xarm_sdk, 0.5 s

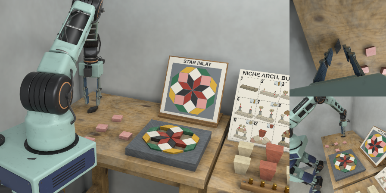R 540 311 58, 0 0 -100, 35 -94 0, 43. Base. Camera -520 -667 652, 78 51 -37, 55 -83 2
arm.set_servo_cartesian([539.9, 310.8, 57.9, 179.9, -0.1, 20.7])
arm.set_gripper_position(262)
base.move(0.0, 0.0, 0.0)

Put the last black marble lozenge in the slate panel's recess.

arm.set_servo_cartesian([540.4, 310.4, 35.1, 180.0, 0.2, 21.6])
base.move(-0.1, -0.2, 0.0)
